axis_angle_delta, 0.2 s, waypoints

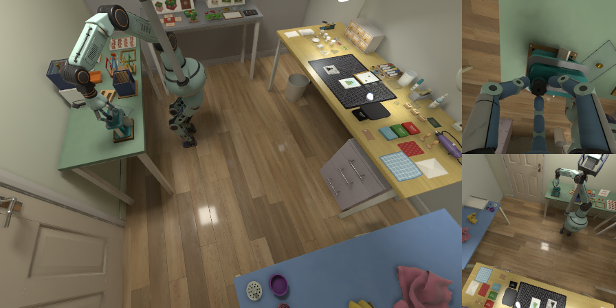R 280 540 998, 1 0 -100, -22 -97 -1, 36, tips 0 -26 146, 23 13 146, -23 13 146. Base. Camera -257 1324 1760, -9 -50 -86, -99 16 1

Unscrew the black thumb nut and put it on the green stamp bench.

position: 0.0 0.0 0.0; rotation: 0.00 0.00 1.00 1.0; gripper: 2.9; thumb: 0.0 0.4 0.0; index: -0.4 -0.2 0.0; middle: 0.4 -0.2 0.0
base: 0.0 0.0 0.0
